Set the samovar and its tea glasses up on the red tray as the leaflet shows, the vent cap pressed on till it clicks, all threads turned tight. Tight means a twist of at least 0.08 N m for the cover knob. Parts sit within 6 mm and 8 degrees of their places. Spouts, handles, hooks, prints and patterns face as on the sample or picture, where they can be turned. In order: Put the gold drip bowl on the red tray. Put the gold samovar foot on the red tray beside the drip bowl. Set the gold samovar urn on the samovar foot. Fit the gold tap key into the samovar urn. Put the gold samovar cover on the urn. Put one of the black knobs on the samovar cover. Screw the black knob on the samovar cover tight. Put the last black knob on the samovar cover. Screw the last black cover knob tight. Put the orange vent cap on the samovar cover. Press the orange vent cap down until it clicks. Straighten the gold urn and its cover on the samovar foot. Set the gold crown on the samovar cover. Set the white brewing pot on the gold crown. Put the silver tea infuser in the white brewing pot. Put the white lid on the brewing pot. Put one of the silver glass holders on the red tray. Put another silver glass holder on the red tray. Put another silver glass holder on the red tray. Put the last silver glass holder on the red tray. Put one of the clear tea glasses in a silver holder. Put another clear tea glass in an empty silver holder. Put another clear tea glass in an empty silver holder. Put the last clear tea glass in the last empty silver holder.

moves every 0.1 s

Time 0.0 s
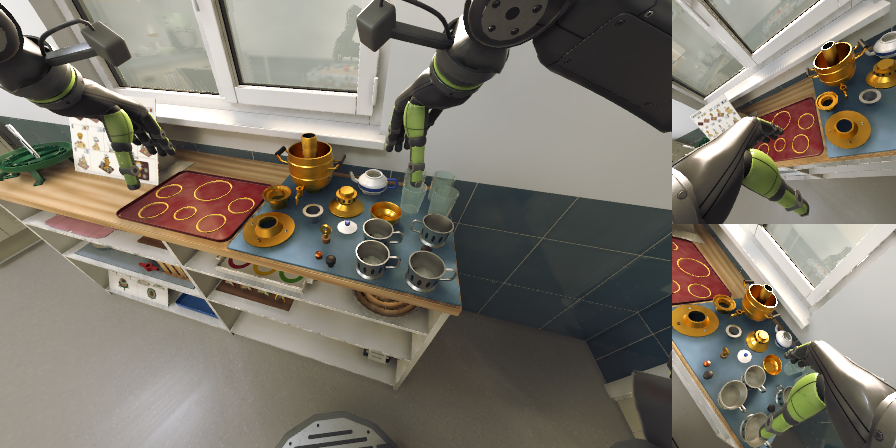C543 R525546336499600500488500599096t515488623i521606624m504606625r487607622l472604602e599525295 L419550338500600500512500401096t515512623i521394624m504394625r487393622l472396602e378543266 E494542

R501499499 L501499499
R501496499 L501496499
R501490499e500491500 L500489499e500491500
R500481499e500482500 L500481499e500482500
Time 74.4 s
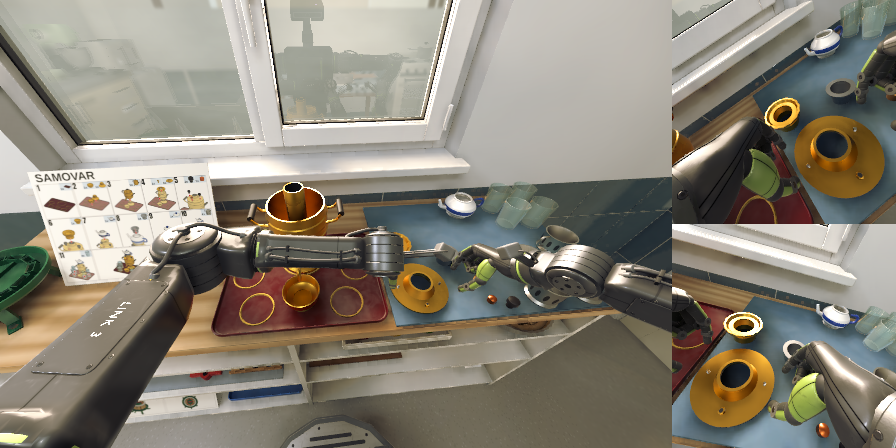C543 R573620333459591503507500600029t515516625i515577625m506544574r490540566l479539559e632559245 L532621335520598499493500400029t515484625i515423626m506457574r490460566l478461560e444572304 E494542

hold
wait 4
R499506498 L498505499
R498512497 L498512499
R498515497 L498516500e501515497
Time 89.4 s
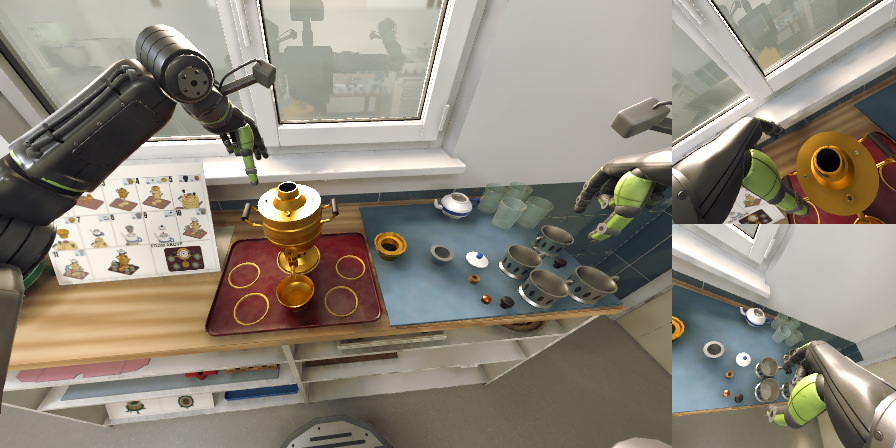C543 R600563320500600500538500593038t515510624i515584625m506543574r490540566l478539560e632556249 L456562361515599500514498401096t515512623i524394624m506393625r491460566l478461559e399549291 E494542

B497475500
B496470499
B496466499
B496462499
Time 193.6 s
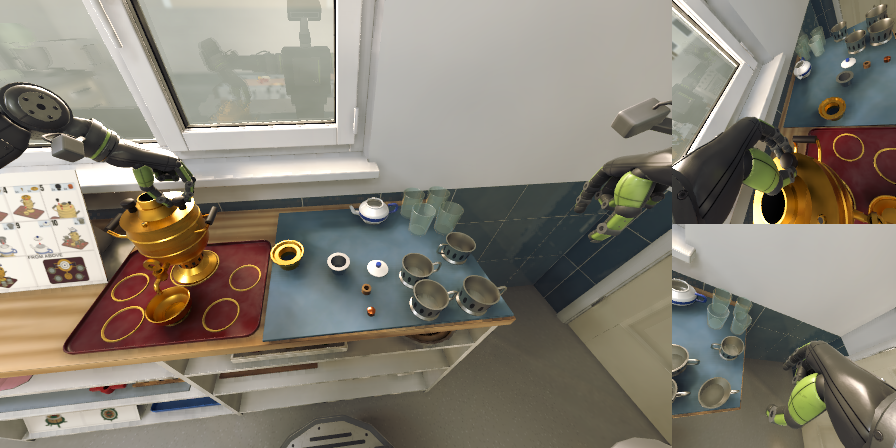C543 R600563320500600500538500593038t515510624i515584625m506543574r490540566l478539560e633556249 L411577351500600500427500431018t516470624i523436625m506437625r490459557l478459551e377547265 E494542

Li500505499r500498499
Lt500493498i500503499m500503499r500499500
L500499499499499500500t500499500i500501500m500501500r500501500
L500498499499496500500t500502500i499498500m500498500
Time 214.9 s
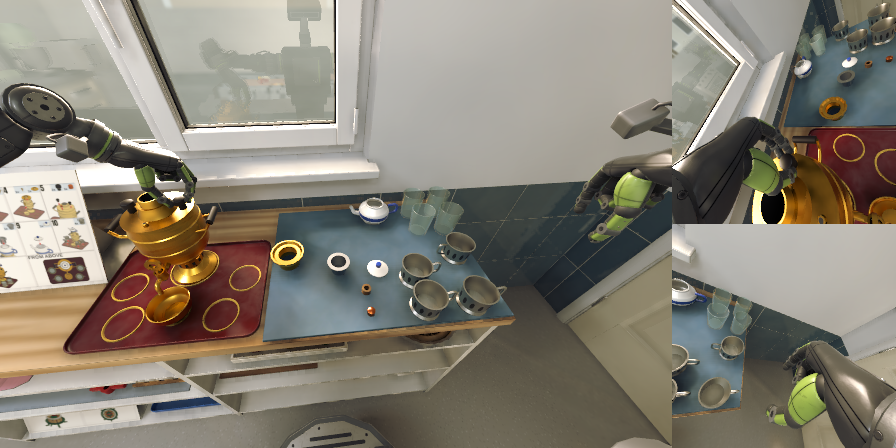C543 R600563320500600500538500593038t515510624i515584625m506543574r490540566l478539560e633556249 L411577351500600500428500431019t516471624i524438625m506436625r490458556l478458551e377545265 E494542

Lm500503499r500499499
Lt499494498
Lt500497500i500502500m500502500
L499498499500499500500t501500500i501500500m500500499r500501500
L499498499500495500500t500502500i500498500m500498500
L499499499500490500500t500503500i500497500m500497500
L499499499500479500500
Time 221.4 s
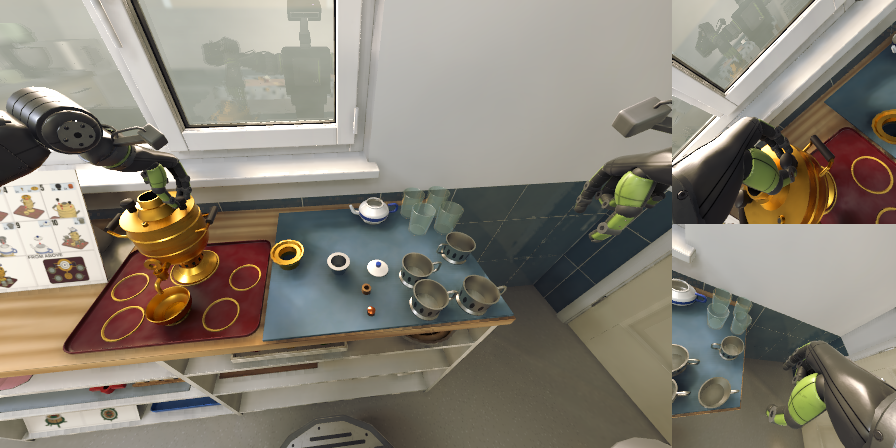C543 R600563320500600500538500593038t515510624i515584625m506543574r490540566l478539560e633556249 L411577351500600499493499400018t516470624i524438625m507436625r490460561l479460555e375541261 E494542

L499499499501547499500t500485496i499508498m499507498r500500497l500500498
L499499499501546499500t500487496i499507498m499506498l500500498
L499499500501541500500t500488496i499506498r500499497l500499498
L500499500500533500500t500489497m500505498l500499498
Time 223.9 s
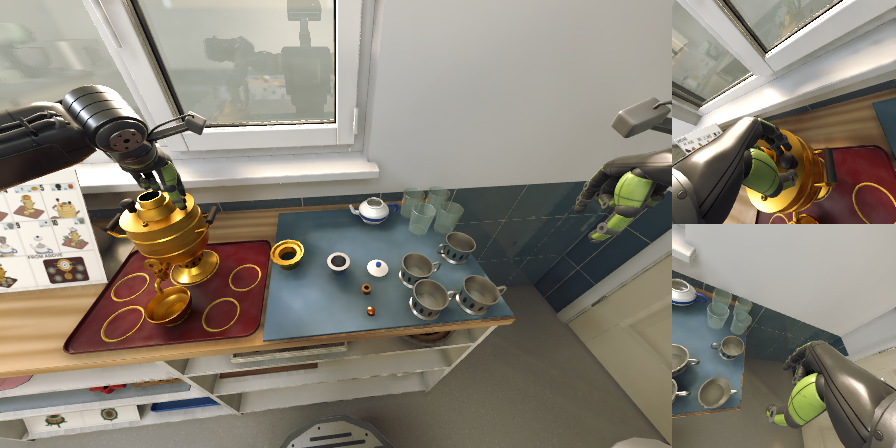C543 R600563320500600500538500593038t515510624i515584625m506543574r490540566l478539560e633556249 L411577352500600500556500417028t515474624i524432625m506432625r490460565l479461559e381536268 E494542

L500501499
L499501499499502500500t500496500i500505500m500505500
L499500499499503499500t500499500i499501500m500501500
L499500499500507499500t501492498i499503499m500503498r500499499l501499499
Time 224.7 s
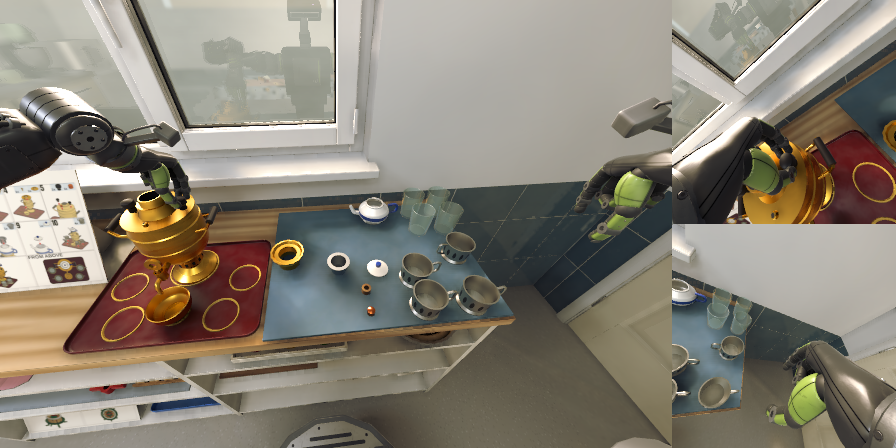C543 R600563320500600500538500593038t515510624i515584625m506543574r490540566l478539560e633556249 L411578351500600499508499400018t516470624i524437625m506436625r490460562l479460556e376539262 E494542

L498499499501546500500t500487496i499507498m500507498l500500498
L498499499501547500500t500485496r500500497l501499498e498509500
L499499500500545500500l500499498
L499499500500540500500t500486496r500499497l500499498
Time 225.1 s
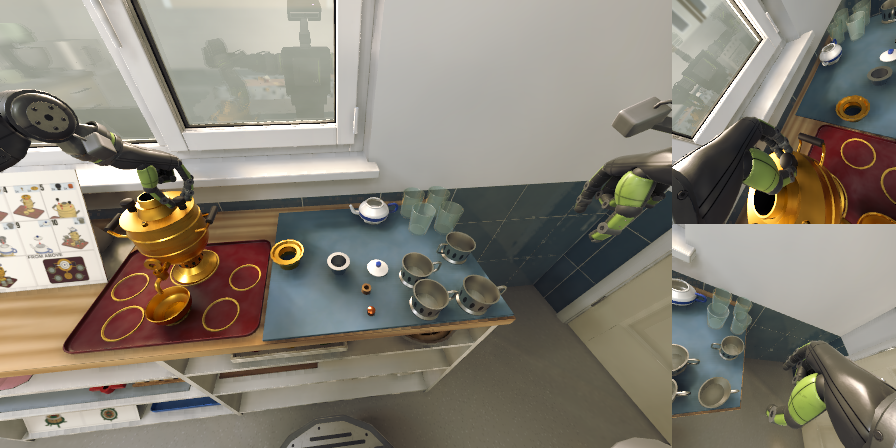C543 R600563320500600500538500593038t515510624i515584625m506543574r490540566l478539560e633556249 L411577351499600499445499417018t516469624i524437625m506436625r490460559l479459553e375544262 E494542

L500499500500531499500t499487496l500499498
L500499499500517499500t499488496i499506498m500506498
Lt499490497i499505499m500505498r500499499l500499499
Lt499493498i499503499m500504499
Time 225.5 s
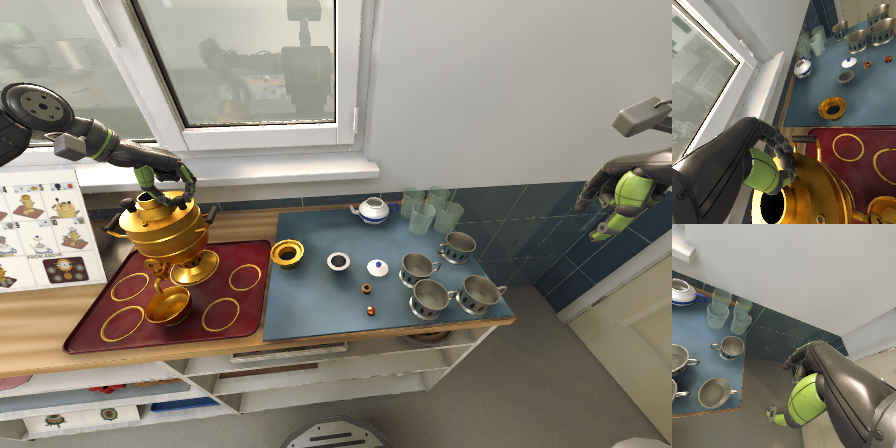C543 R600563320500600500538500593038t515510624i515584625m506543574r490540566l478539560e633556249 L411577351500600499428500431019t516470624i524437625m506436625r490459557l478458551e377546266 E494542

Lr499499499
Lt499496499i500502499m500502499r500499500
L500499500501499501500t500499500i500501500m500501500r500501500
L500499500501496501500t500501500i500499500m500499500
L499498499501492500500t500503500i500496500m500496500
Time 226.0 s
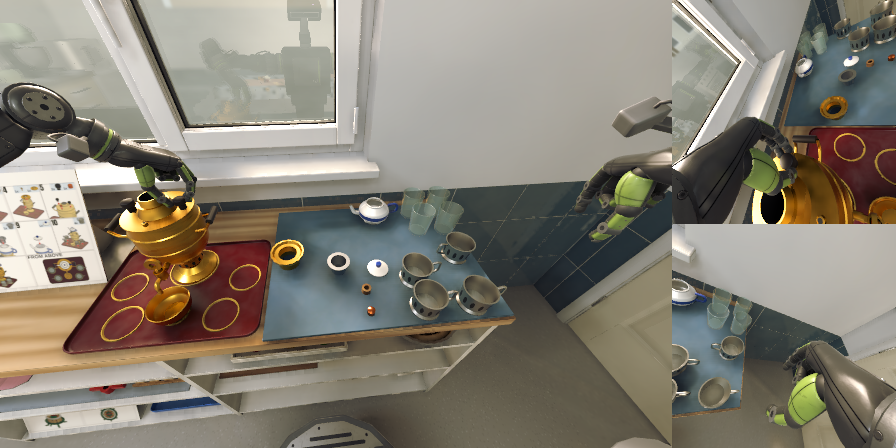C543 R600563320500600500538500593038t515510624i515584625m506543574r490540566l478539560e633556249 L411577351499600500430499429021t516471624i524436625m506435625r490459557l478458551e377545265 E494542

L499499499500484500500
L499499499500470500500m500498500e494492487
L500499499500459500500t500501500r500500503l500502503
L501499499500454500500t500501500r500501504l500501503
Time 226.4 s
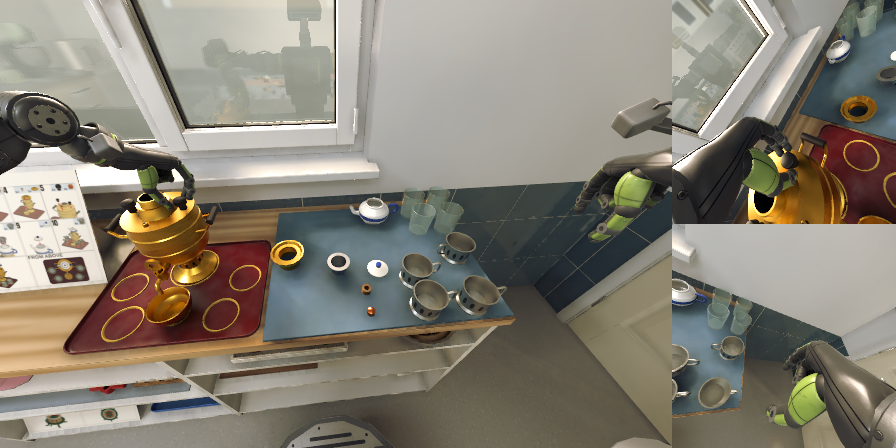C543 R600563320500600500538500593038t515510624i515584625m506543574r490540566l478539560e633556249 L410578351499600500464499407026t515473624i524432625m506432625r490459557l478459552e375543260 E494542

L502500499500453500500r500500506l500501503
L501499500500453500500i500499500r500500505e509484509
L500499500500449500500r500500504l501502503
L500498500501453500500l501502503
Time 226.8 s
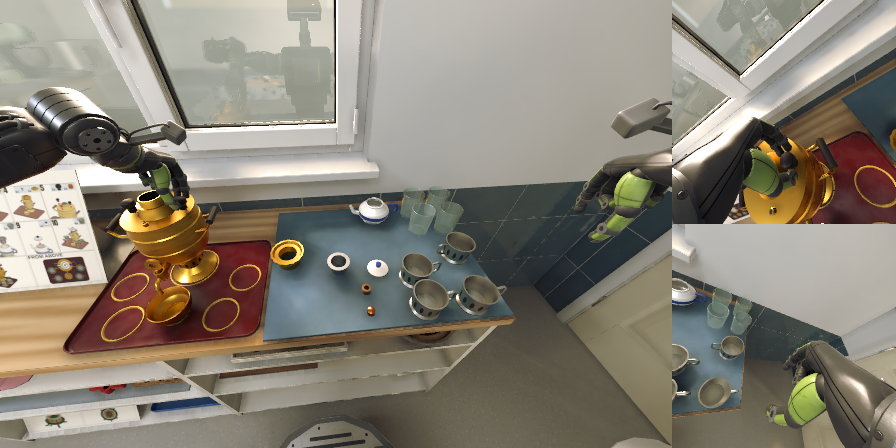C543 R600563320500600500538500593038t515510624i515584625m506543574r490540566l478539560e633556249 L411577351500600499534499406027t515474624i524432625m506432625r490460564l478460555e378537264 E494542

L500499500501472500500r500500502l501501503
L499499500500490500500
Ll500500502
hold
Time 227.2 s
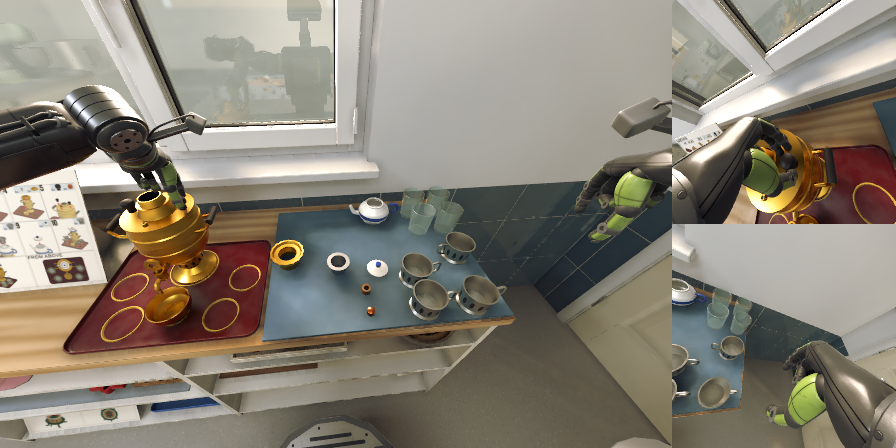C543 R600563320500600500538500593038t515510624i515584625m506543574r490540566l478539560e633556249 L411577352500600500556500417028t515474624i524432625m506432625r490460566l479461559e381535268 E494542

Lt500496500i500504500m500505500
L501500499500501500500
L501500499500502500500t500496500i500504500m500504500
L500500499500504499500t500499500i499500500m500501500
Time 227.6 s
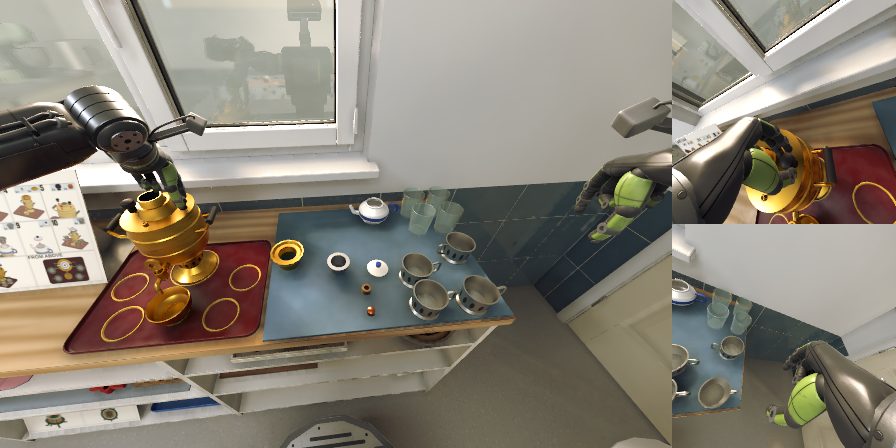C543 R600563320500600500538500593038t515510624i515584625m506543574r490540566l478539560e633556249 L411577352500600500555500417021t515471624i524435625m506435626r490460566l479461559e381535268 E494542

L500500499500509499500t501491497i499503499m500505498r500500498l500499499
L499500499500522500500t501483495i499507498m500508497r500500497l501500497
L499500499500536500500t501483495m500508497l501500497e487508482
L499499499500543499500t501483495i499508498m499509497r500500497l501500497
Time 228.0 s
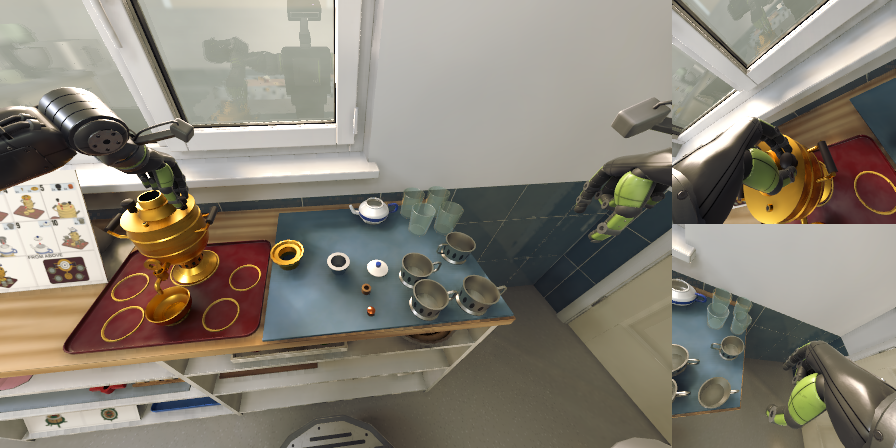C543 R600563320500600500538500593038t515510624i515584625m506543574r490540566l478539560e633556249 L411578351500600499527499404018t516469624i524436625m506436625r490460563l479461557e377538263 E494542

L499499499501540499500r500500497l501500497
L499499500501524500500t500485495r500500497
Lt500486496i499506498m500507497r500500497l500500498
Lt499492498i500504499m501504498r500500497l500500498
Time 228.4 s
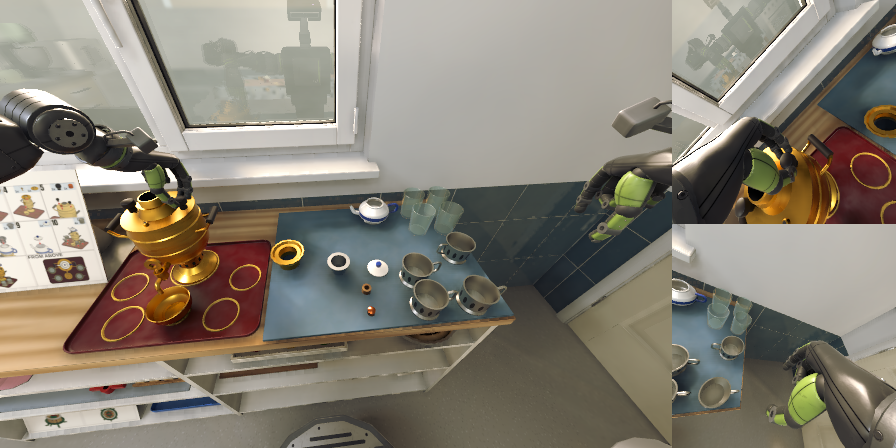C543 R600563320500600500538500593038t515510624i515584625m506543574r490540566l478539560e633556249 L411577351500600500489500401018t516469624i523436625m505437625r491460560l480461554e375541260 E494542

Li500503499l500499498
L499499499500506500500t499492498r499499498
L499499499500523500500t499492498l500499499
L499499499500538499500t499493498r499499499l500499499
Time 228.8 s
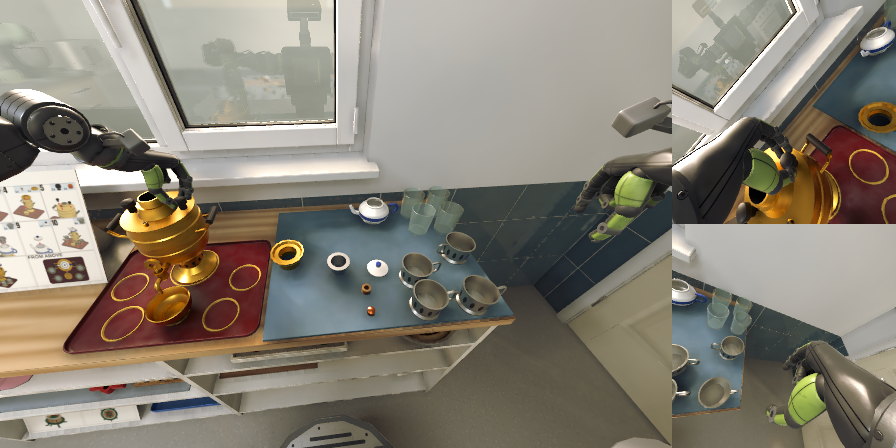C543 R600563320500600500538500593038t515510624i515584625m506543574r490540566l478539560e633556249 L411577351500600499475499403019t516470624i524436625m506436625r490460557l479460552e374542260 E494542

L499499500500545499500r500498499l500499499
L499499500500541500500t499491497i499504499e508506516
L500499500501525500500t499489497m500506498l500499500
L500499499501509500500t499488497i499505499r500499499
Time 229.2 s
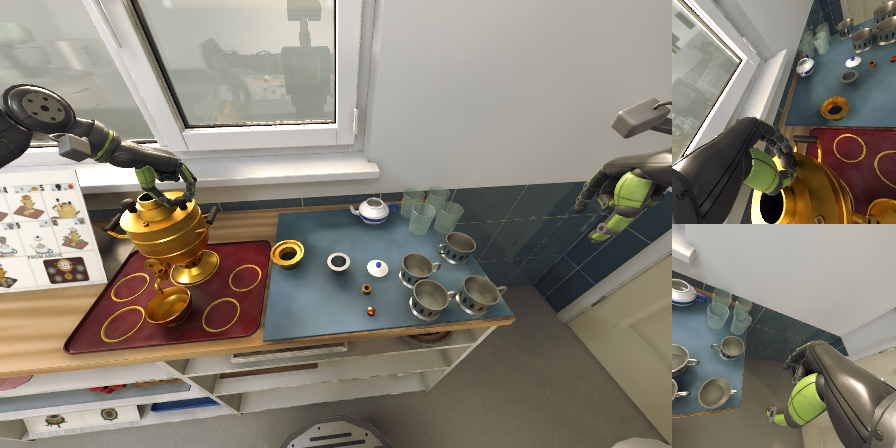C543 R600563320500600500538500593038t515510624i515584625m506543574r490540566l478539560e633556248 L411578351500600500429500430019t516470624i524436625m506437625r490458556l478459551e377545265 E494542

Lt499491497i499503499m500504498
hold
Lt499494499i500502500m500503499
L500498499500499500500t500499500i500501500m500501500
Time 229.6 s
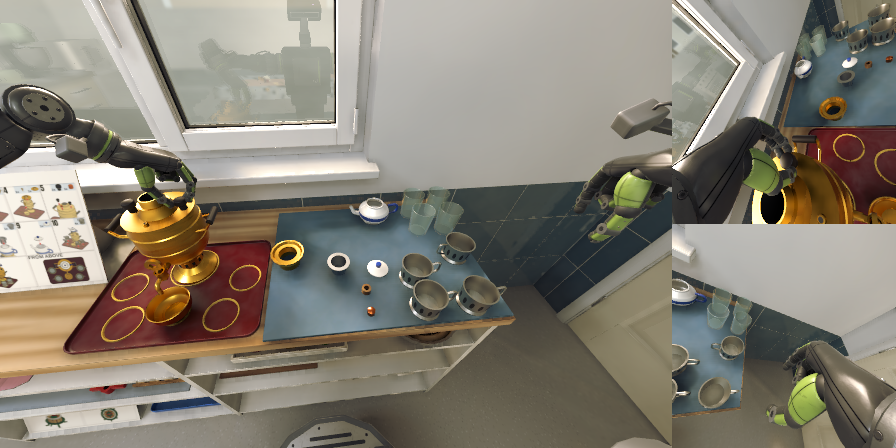C543 R600563320500600500538500593038t515510624i515584625m506543574r490540566l478539560e633556249 L411578351500600500428500430019t516470624i524436625m506436625r490457556l478458551e377545265 E494542

L500498499500497500500t500501500i500499500m500499500
L500499499500493500500t500503500i500497500m500497500
L500499499500485501500i500497500
L500499499500471501500i500499500
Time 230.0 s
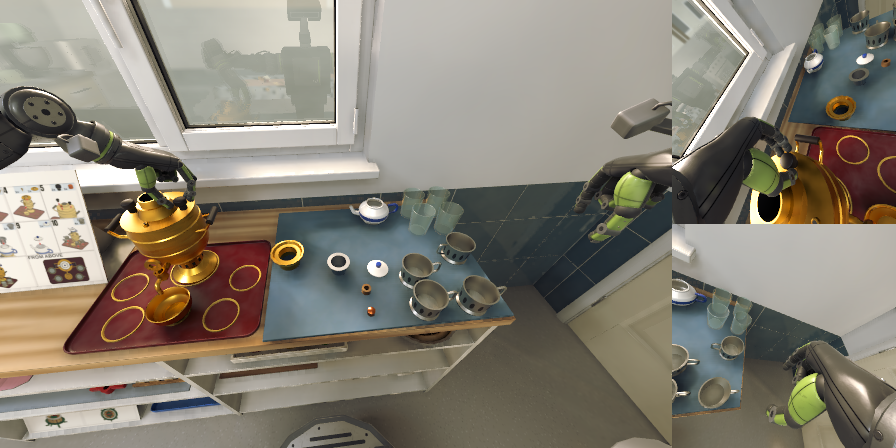C543 R600563320500600500538500593038t515510624i515584625m506543574r490540566l478539560e633556248 L411578351499600499441499419025t516473624i524433625m507433625r490457556l478458551e376545264 E494542

L500498499500459500500t500501500i500499500m500498500r500502502l500501502e495489486
L500499499500455500500t500501500r500501503l501503503
L501499499500454500500r500501507l501502505
L502499500500452500500t500501500r500501506l500501503
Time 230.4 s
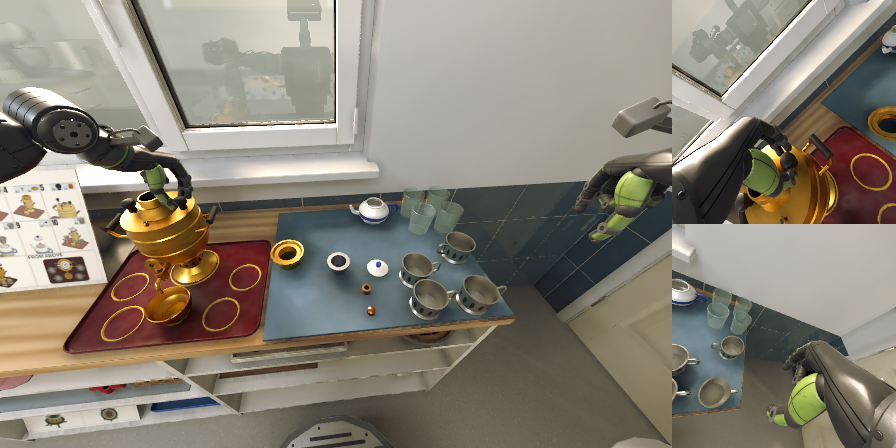C543 R600563320500600500538500593038t515510624i515584625m506543574r490540566l478539560e633556249 L411577351500600499504499400027t515474624i524432625m507431625r490459561l479461555e375540260 E494542

L501499500501449500500r500500504l500500502e514482516
L500499500501451500500r500500502l500500502
L500499500501469500500r500500502
Ll500500502
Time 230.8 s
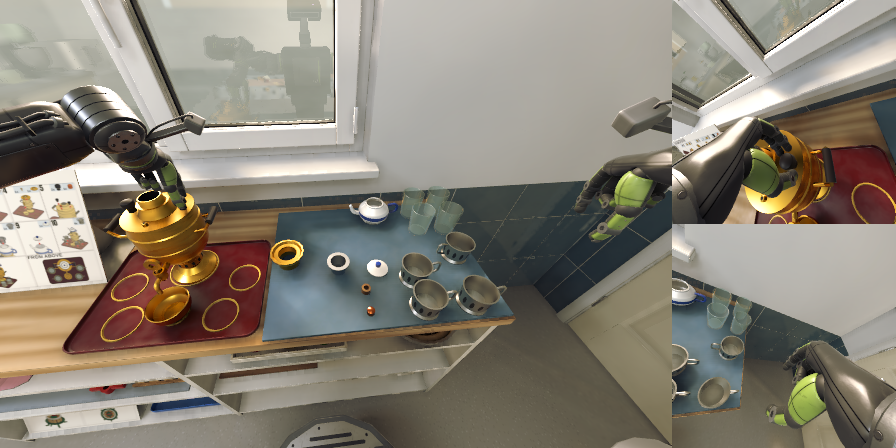C543 R600563320500600500538500593038t515510624i515584625m506543574r490540566l478539560e632556249 L411577352500600501556500417028t515474624i524432625m507431625r490459565l478461558e380534267 E494542

Lr500500502
L498499499499500500500l500500502
L499499499
hold
hold
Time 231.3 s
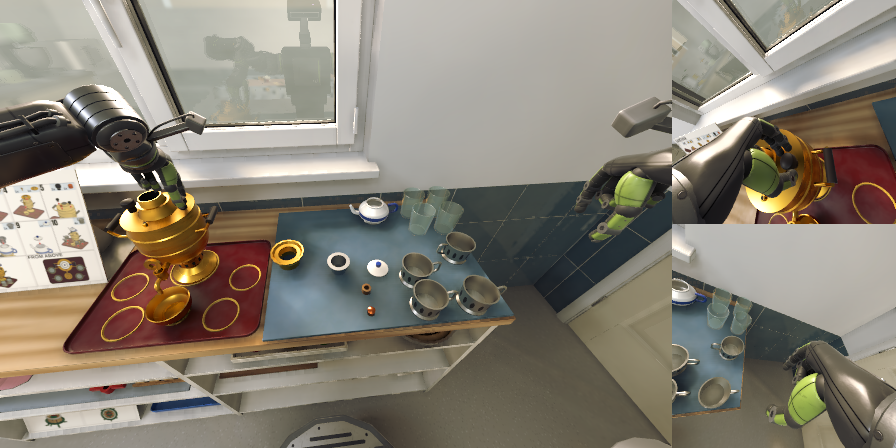C543 R600563320500600500538500593038t515510624i515584625m506543574r490540566l478539560e633556249 L411577352500600500556500417028t515474624i524432625m507431625r490459566l478461560e381534267 E494542

Li500501500m500501500
L500500499500501500500t500496500i500505500m500505500
L500500498501502500500
L499500499501503500500t499496500i500504500m500505500
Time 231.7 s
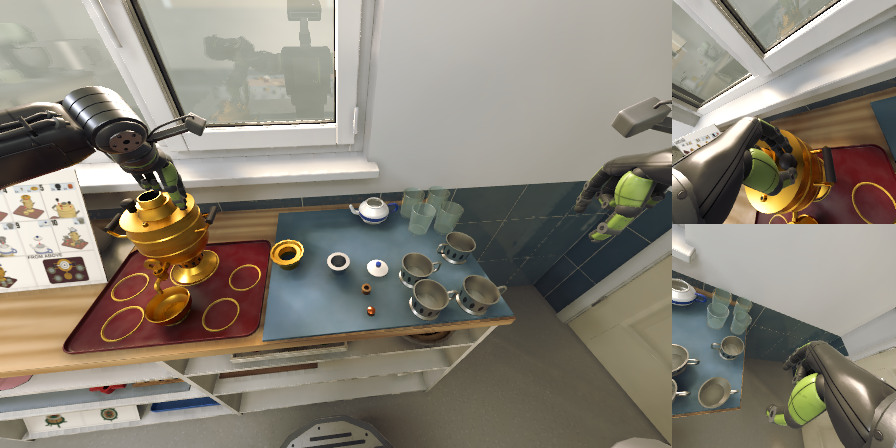C543 R600563320500600500538500593038t515510624i515584625m506543574r490540566l478539560e633556249 L411577351500600500555500416021t516471624i524436625m507435626r490459566l478461560e381534267 E494542

L499499499500507500500t500497499m500502499
L499499499500519500500t501489497i499505499m499505498r500500497l501500498
L499500499500533500500t501482494i499508497m499508496
L498499499500542499500t500484495i499507497r500500497l501499497e486511481
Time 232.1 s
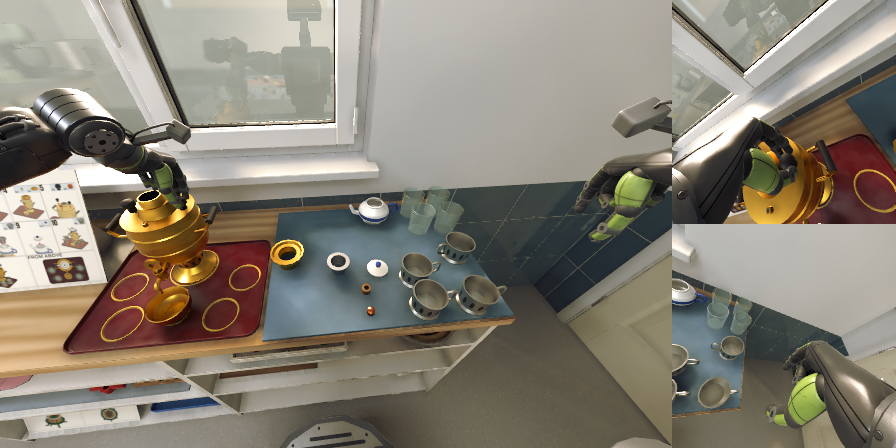C543 R600563320500600500538500593038t515510624i515584625m506543574r490540566l478539560e632556249 L411578351500600500522500402017t518469624i524438625m506437625r490459564l479461558e377537263 E494542

L498499499500542499500i499508497m500508497r500500497
L499498500501527500500t497485496l501500498
L499498500501511500500t496484495r499500497l500500498
Lt495485495m501505498l500500498
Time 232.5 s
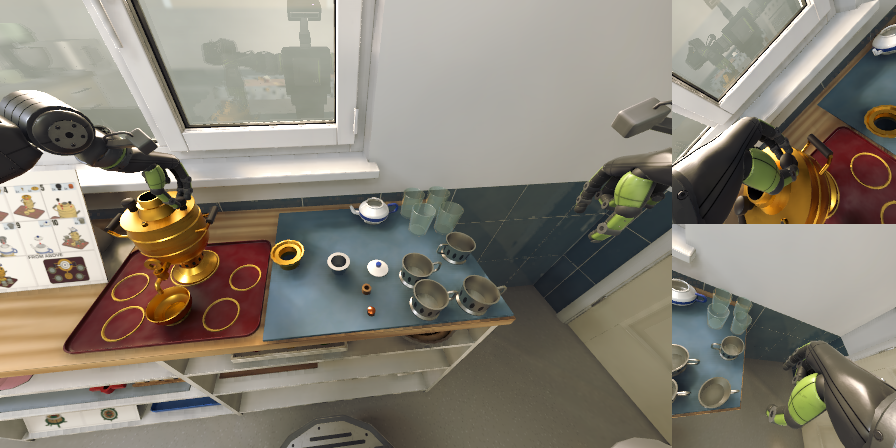C543 R600563320500600500538500593038t515510624i515584625m506543574r490540566l478539560e633556249 L411578351500600500489500401017t520469624i524438625m505438624r490459560l479460555e375540260 E494542

Lt494486495i499507498r500500497l500500498
L500499500t494483495i498508498m500506498l500499498
L500499501500501500500t495474490i498512496m500511496r500499498l500499498
L500499501500502500500t496472488i498514495m500512495l500499498
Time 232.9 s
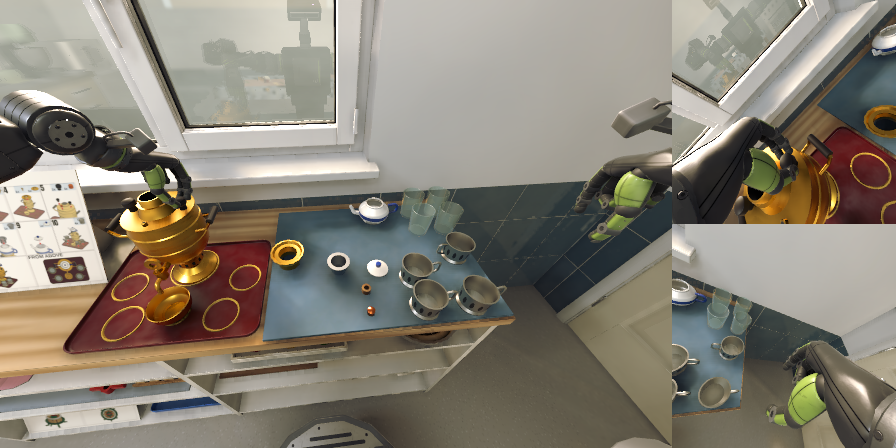C543 R600563320500600500538500593038t515510624i515584625m506543574r490540566l478539560e633556249 L411578352500600500489500401016t519469624i524438625m506438625r490459558l478459552e375540260 E494542

L500499501500503500500t496471488m500513494r500499498
L500499500500504500500t495471488r500499499l500499499
L500499501500507500500r500499499
L499499501500510500500
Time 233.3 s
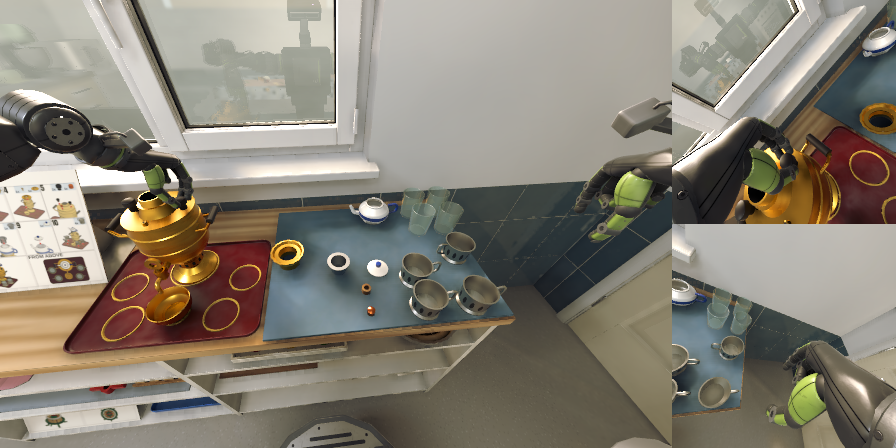C543 R600563320500600500538500593038t515510624i515584625m506543574r490540566l478539560e633556249 L411577352500600500481500402015t519469624i525439625m506438625r490458556l478458551e375541260 E494542

hold
L500499500500503500500
Lt494471488r499499499
hold
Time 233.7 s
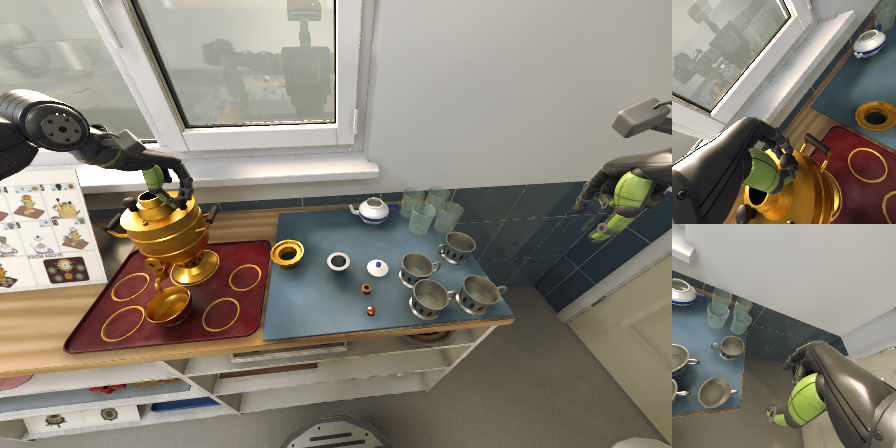C543 R600563320500600500538500593038t515510624i515584625m506543574r490540566l478539560e633556249 L411577352500600500477500403015t519469624i525439625m506438625r490457556l478458551e375541260 E494542

L500499501501500500500t495478492i498510497m500510496
L500499501501498500500t498492498i499503499m500503499r501500500
L499499500500495500500t500499500i500501500m500501500
L499500500500493500500t500499500i500501500m500501500
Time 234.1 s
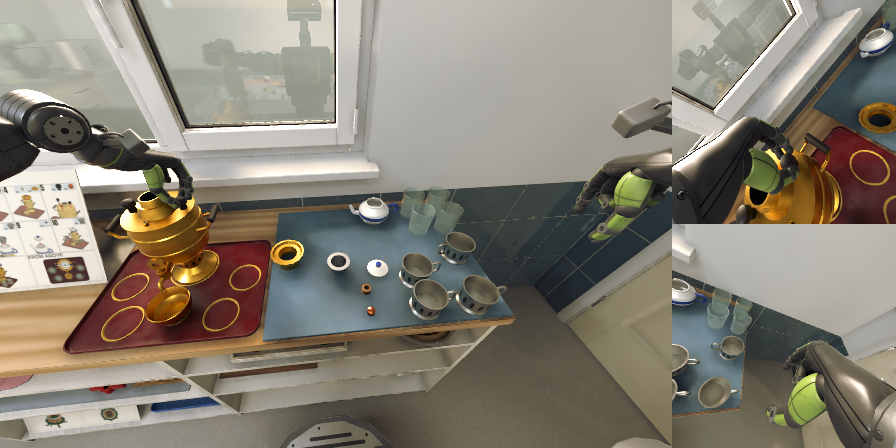C543 R600563320500600500538500593038t515510624i515584625m506543574r490540566l478539560e633556249 L411577352500600500482500402018t520471625i525438625m506437625r491457556l478458551e375541260 E494542

L500500499500494500500
L500499499500497500500
hold
Lt500496499m500502499
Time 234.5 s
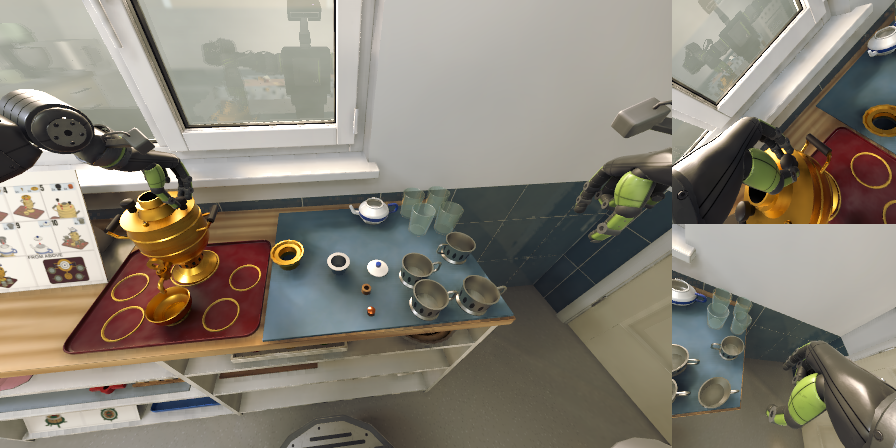C543 R600563320500600500538500593038t515510624i515584625m506543574r490540566l478539560e633556249 L411577352500600500486500401019t519471625i525438625m506437626r491457556l478458551e375541260 E494542

hold
Lt500495499i499502499
hold
Lt499494498m500503499
Lt499499498i500498499m500498499
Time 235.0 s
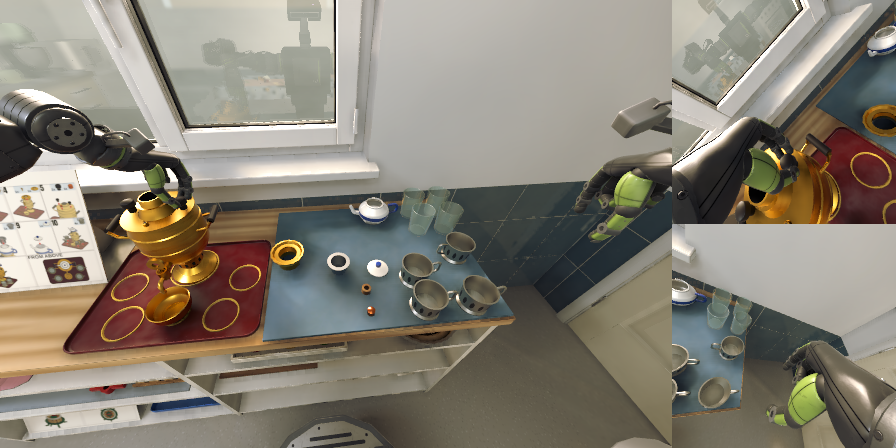C543 R600563320500600500538500593038t515510624i515584625m506543574r490540566l478539560e633556249 L411577352500600500486500401018t519471624i525438625m505437625r491457556l478458551e375541260 E494542

Lt497507499i500489500m501490499r500503503l500500502
Lt496508500i500487500m501488499r499502507l500502505
Lt496508500i499491500m501492500r499500505l500501503
L499498499t498504501m500498501r500500503l501502505
